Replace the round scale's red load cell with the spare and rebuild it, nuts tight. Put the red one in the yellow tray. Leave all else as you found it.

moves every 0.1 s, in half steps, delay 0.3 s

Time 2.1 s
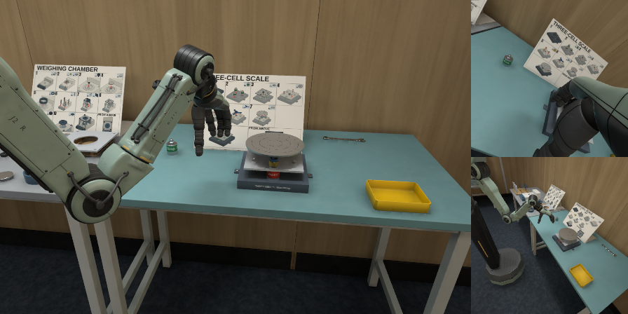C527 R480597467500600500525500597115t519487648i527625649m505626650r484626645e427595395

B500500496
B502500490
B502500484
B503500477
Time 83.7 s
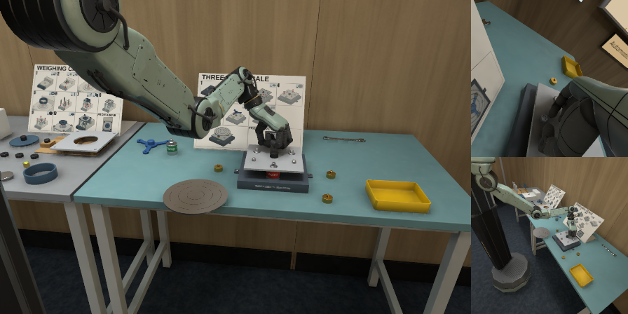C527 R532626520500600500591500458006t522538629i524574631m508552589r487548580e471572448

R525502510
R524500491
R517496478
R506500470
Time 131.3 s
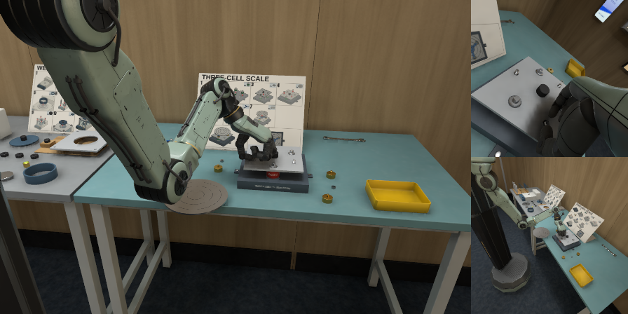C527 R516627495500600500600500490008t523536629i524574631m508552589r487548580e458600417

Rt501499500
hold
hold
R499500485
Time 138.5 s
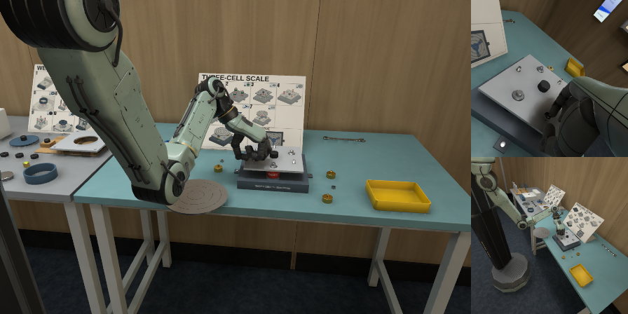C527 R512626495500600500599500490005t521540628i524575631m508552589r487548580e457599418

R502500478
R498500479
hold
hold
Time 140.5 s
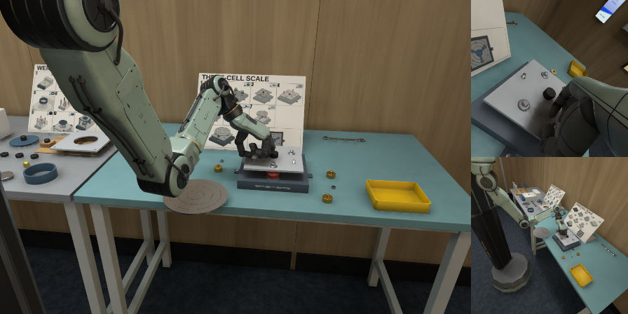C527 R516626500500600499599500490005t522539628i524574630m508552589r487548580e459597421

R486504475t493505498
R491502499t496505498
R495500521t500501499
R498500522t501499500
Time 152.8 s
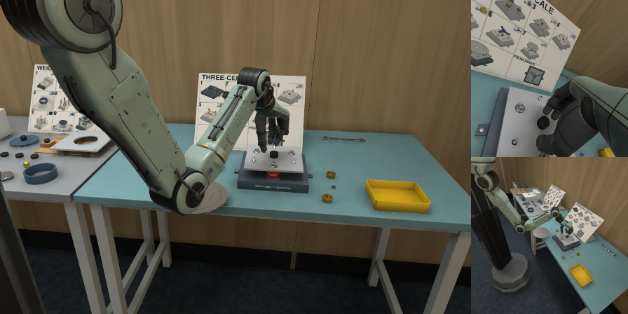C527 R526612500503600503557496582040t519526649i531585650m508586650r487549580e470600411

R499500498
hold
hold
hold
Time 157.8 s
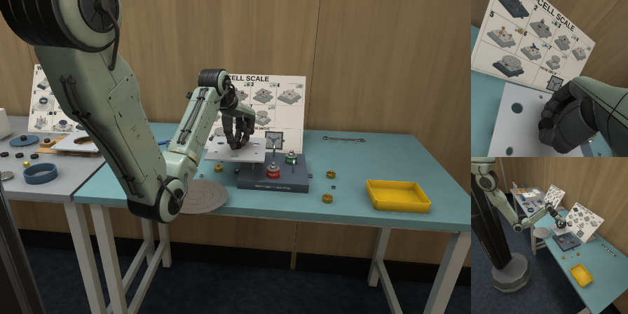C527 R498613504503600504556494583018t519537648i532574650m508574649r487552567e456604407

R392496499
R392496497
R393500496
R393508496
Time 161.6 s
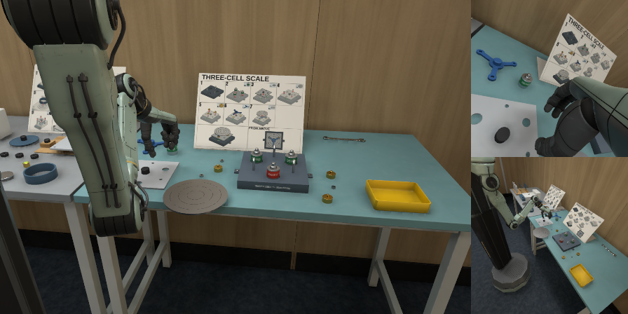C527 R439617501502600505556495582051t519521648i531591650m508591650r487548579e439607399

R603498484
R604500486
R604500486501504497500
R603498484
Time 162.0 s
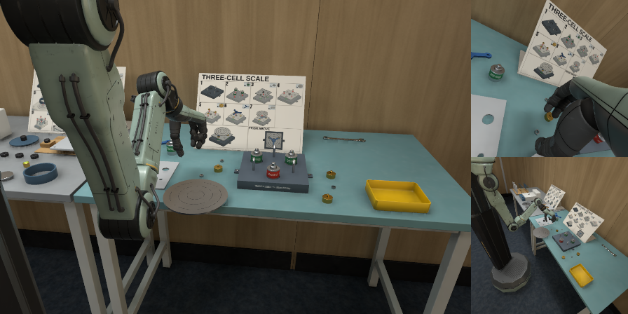C527 R465615496503600504557495582051t519521648i531591650m508591650r487548579e444608396

R603498484500502500500
R605500483500502500500
R605502483
R603502484
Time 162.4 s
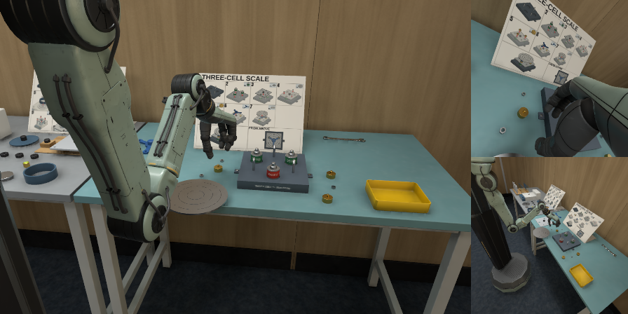C527 R488614493503600504558495581051t519521648i531591650m508591650r487548579e450608396

R603502484499502498500
R601502485
R594506487501502497500
R573510489
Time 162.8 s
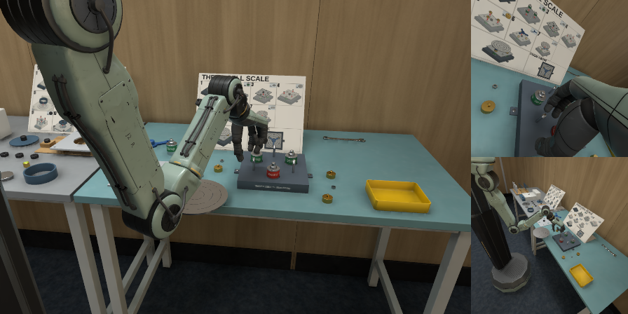C527 R512615489502600504559495581051t519521648i531591650m508591650r487548579e457606398

R548512492
R524508495499502498500
hold
hold
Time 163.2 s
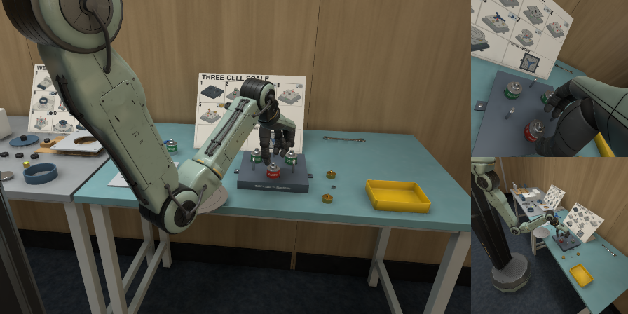C527 R530617486503600504560495580051t519521648i531591650m508591650r487548579e465604400

hold
R490516508
R482532515
R485542510
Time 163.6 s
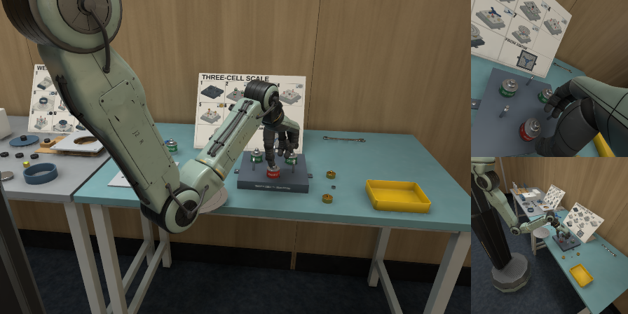C527 R532617486503600504560495580051t519521648i531591650m508591650r487548579e467604400

R493544505t500502500i500499500m500498500
R498538501t500506500i500496500m500495500
R499528498
Ri500496500m500495500
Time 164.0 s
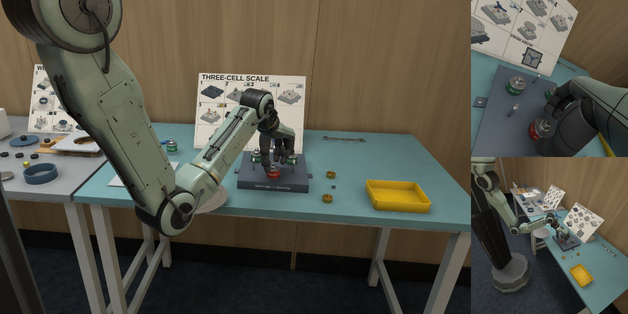C527 R529623488503600503560495580051t519521648i531591650m508591650r487548579e464605399

R500502500t500503500i500496500m500495500
Rt500503500i500496500m500495500
Ri500496500m501495500
Rt500503500i500496500m501500500
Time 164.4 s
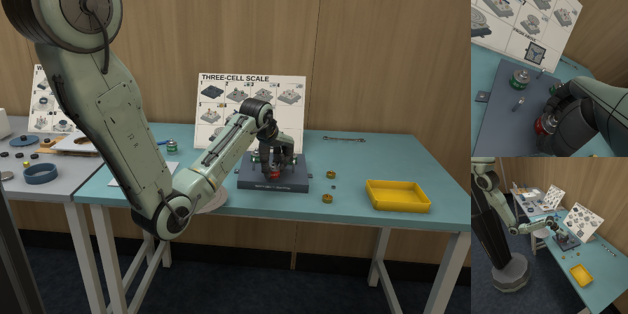C527 R529629488503600504560495580041t519527648i531587650m508586650r487548579e462606397

Rt500499500i500496500
R500500500t500501500i499500500m500498499
Rt501508498i499497499m499494498r500500499
Rt501517496i499493498m499490497r500500496
Rt502519495i499492498m499490497
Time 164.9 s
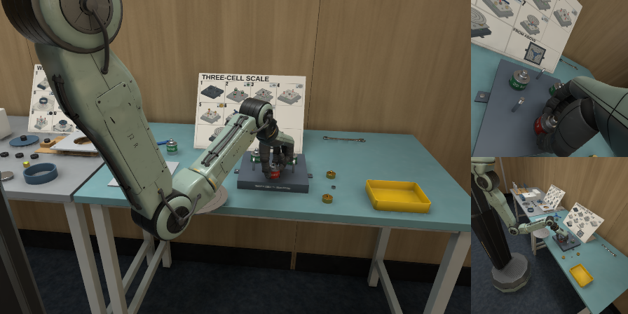C527 R529629488504600504560495580035t520528649i531582650m509583650r487548579e462606397

R500490500t501519495i499491498m500490497r500500496
R500478500r500500497
R500472500t501520495i499490498m500489497r500500497
R500472500t501521494m500489496r500501497
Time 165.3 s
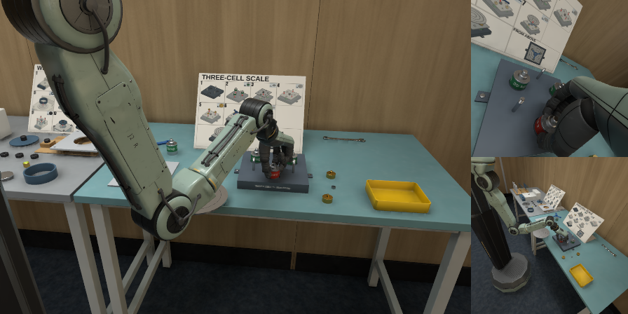C527 R529629488504600504560495580032t520530648i531581649m508581649r487548576e462606397

R500470500r500501497
R500470500r500501497
R500482500
R500492500m499489496r500501498
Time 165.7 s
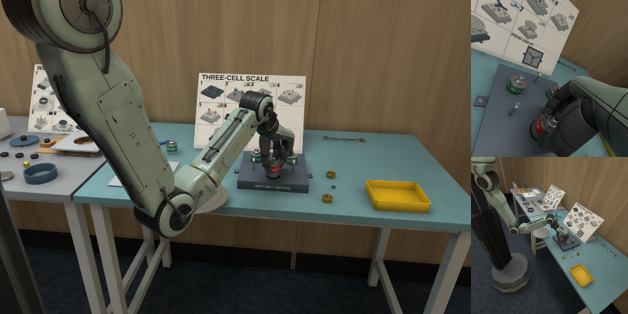C527 R529624488504600504560495580031t520530648i531581650m508581650r487549572e463605398

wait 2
Rt502521495r500502499
R504498499
R522496490
R543494479
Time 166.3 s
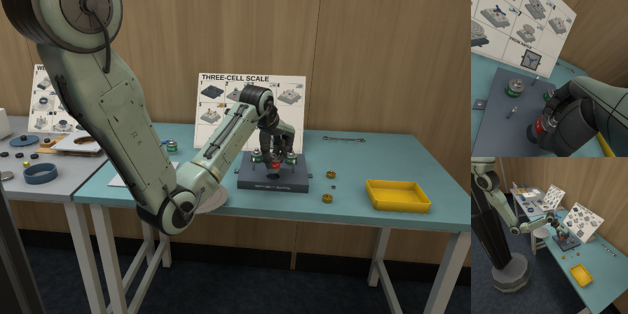C527 R529621488504600504560495580031t520530648i531581650m508581650r487550569e464605400

R569494467
R587494458
R594492455
R597490458
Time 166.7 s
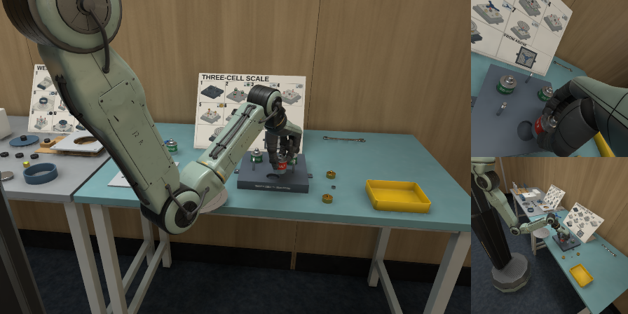C527 R536620485504600504560495580031t520530648i531581650m508580650r487552568e467604400

R601490461
R601492463
R601494467
R603494471
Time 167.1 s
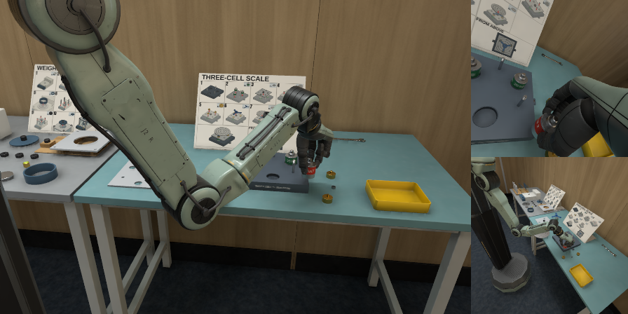C527 R557619475503600504560495580031t520530648i531581650m508580650r487552568e477601400

R605494477
R605494483
R603494488502502499500
R602496493
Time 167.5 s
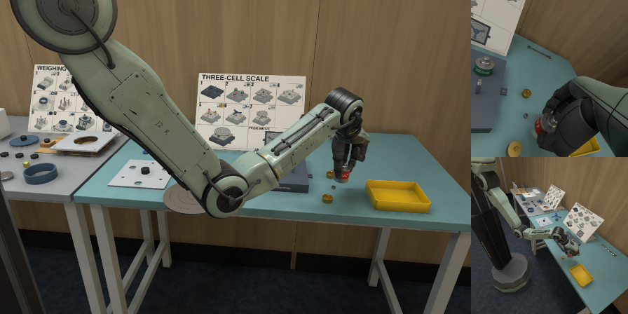C527 R577619469503600504560496580031t520530648i531581650m508580650r487552568e491594401

R591500497t500521494i499490497
R579502500
R568504499
R554510501
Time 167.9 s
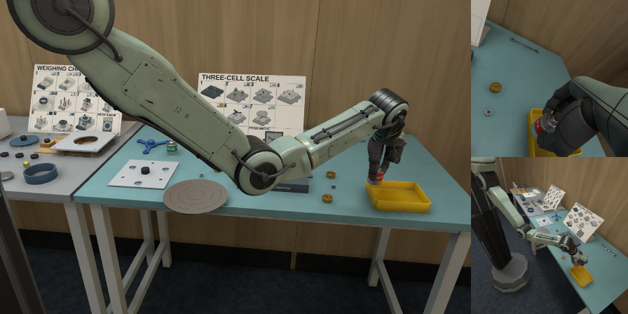C527 R603618466502600504561496579031t520530648i531581650m508580650r487552568e508582403

R537514501
R518508502
hold
hold
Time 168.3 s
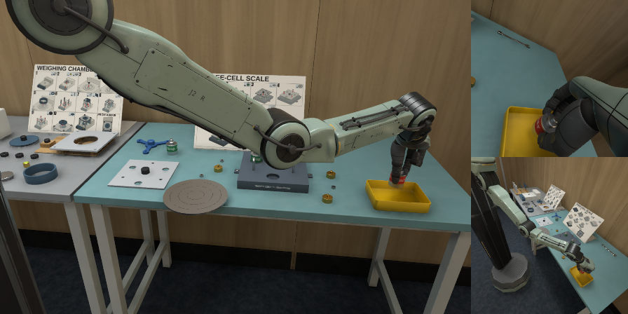C527 R616620465502600504561496579031t519530648i531580650m508581650r487552568e520568404

R498498501499500498500
R500504500
R500520500
R500534500
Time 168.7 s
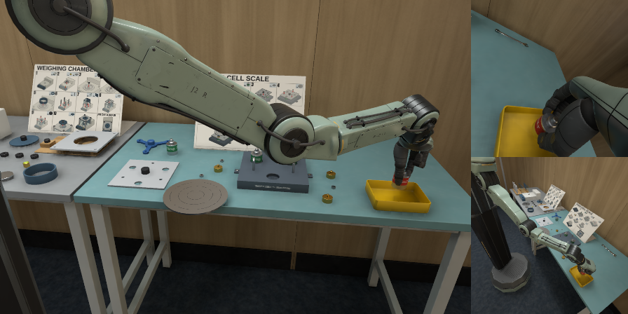C527 R618621465503600504561495579031t519530648i531580650m508581650r487552568e522566405

R500538500t502521494
R500536500
R497526499
R497516499t502514497i499494499m500493498
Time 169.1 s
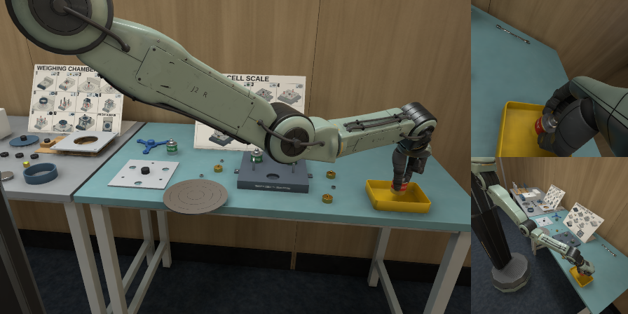C527 R619626465503600504561495579031t519530648i531580650m508581650r487552568e522565405

R500506500t500503500i500499500m500498500
Rt500499500i500501500m500501500
hold
Ri500501500m500501500
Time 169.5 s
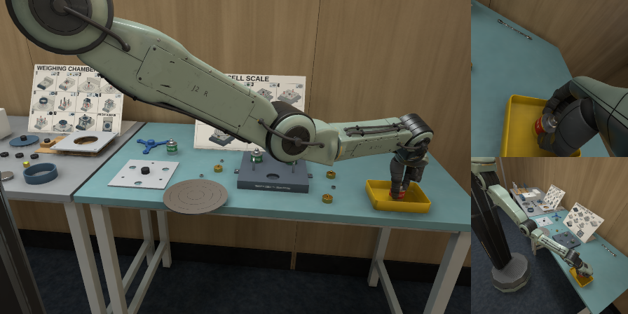C527 R618633465503600504561495579031t519530648i531581650m508581650r487552568e523565405

Rt500500499i500501500m500501500
Rt500497500i500504500m500504500
Rt500492500i500507500m500510499r500498504
Ri500507500m500508499r500499506
Rt500496500m500505500r500499506
Rr500499506
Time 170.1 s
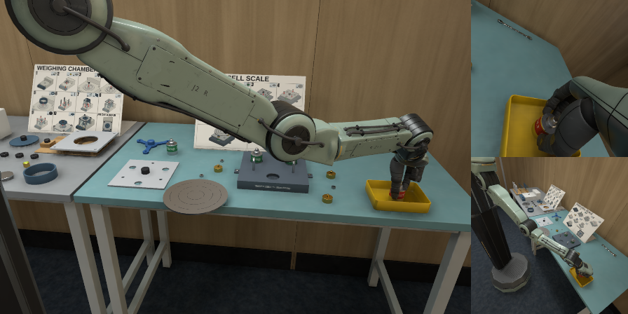C527 R618633465503600504561495579036t519528648i531583650m508583650r487552568e523564405

Rr500498505
Rr500498505
hold
Rt501500500
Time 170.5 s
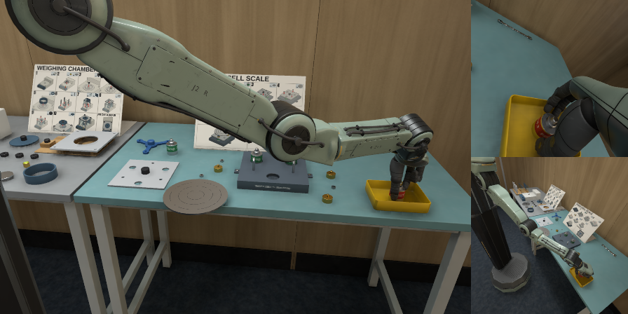C527 R618633465503600504561495579051t519521648i531590650m508591650r487550575e523564405

hold
hold
R500484500
R500468500
R500460500
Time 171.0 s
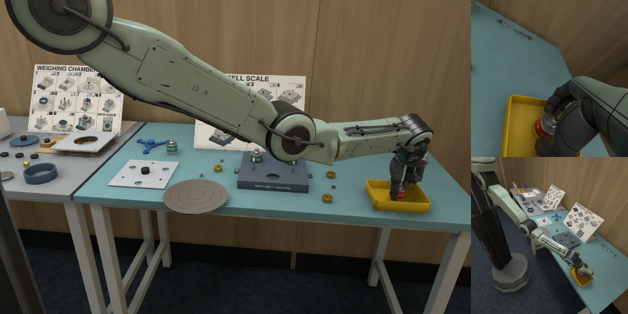C527 R618633465503600504561495579050t519521648i531590650m508591650r487548579e523564405

R496460501
R479456508
R460454518
R438462528
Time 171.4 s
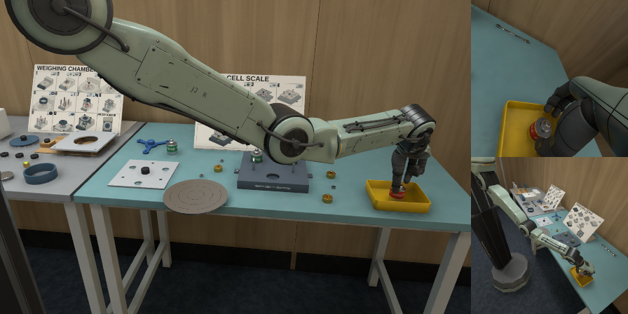C527 R618627465504600504561495579050t520521648i531590650m508591650r487548579e522566405

R421474535
R410486539
R403490544501498502500
R400496545
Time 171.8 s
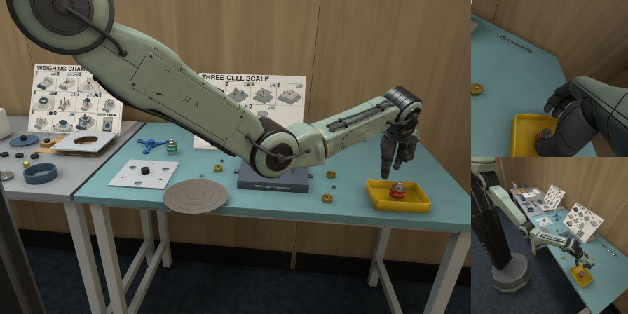C527 R610617469504600504561494579050t520521648i531590650m508591650r487548579e516573405

R398498546499498503500
R395500545
R396500547
R396502547498498501500
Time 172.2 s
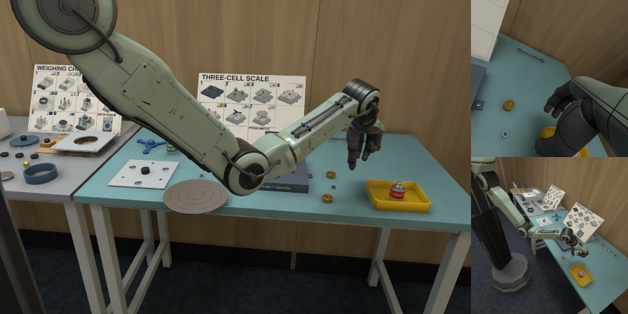C527 R587615479504600505560494579050t520521648i531590650m508591650r487548579e502585407

R398502546
R397502544501498502500
R399500543501498502500
R397500544
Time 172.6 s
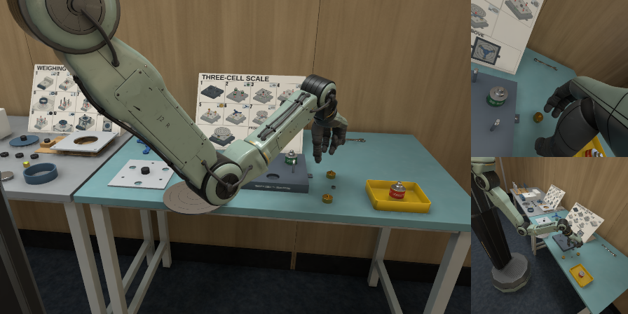C527 R564615489504600504560494580050t520521648i531590650m508591650r487548579e488593409

R398502546499498503500
R400502545501496502500
R399500543
R399500543
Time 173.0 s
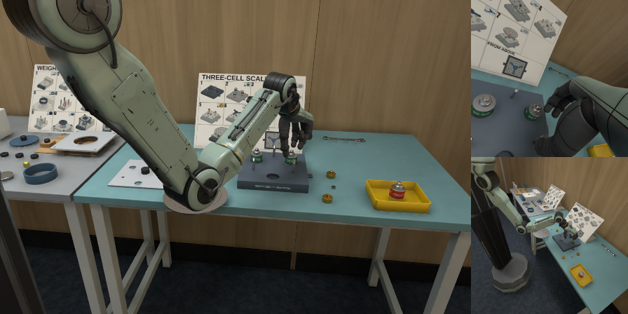C527 R541615499504600504559494581050t520521648i531590650m508591650r487548579e477597411

R399500543
R399500543500498500500
R400500545
R399500543
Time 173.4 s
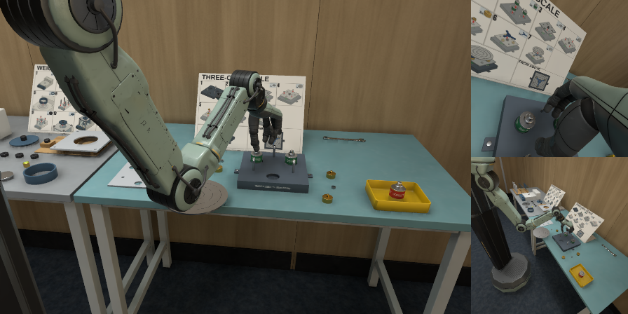C527 R519615509503600504558494581050t520521648i531590650m508591650r487548579e467600413

R399500543499498503500
R399500543
R399500543500498500500
R399500543
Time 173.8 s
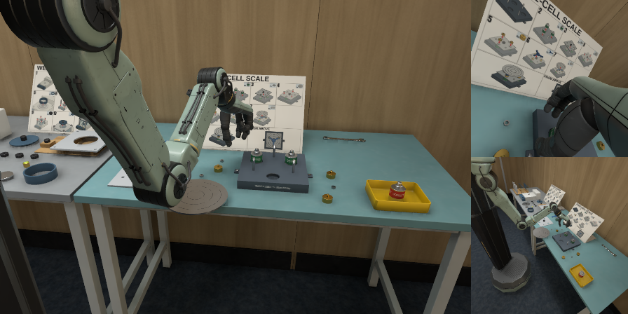C527 R499615518504600504557494582050t520521648i531590650m508591650r487548579e458600416

R399502543
R400502545501498502500
R399506543
R401510543
